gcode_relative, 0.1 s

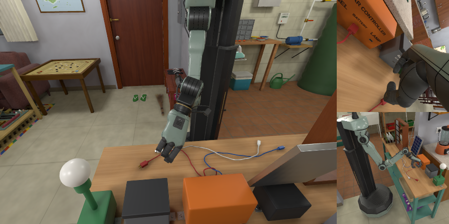R 569 279 106, 26 -30 -92, 79 61 3, 15, tips 22 32 129, 23 80 130, 8 52 89, -14 49 80. Base. Camera 837 583 557, -57 -62 -55, -73 68 -1

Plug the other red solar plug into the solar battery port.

G91 G1 X4.6 Y-6.0 Z-0.3 A-1.1 B-2.0 C3.6 S14.6
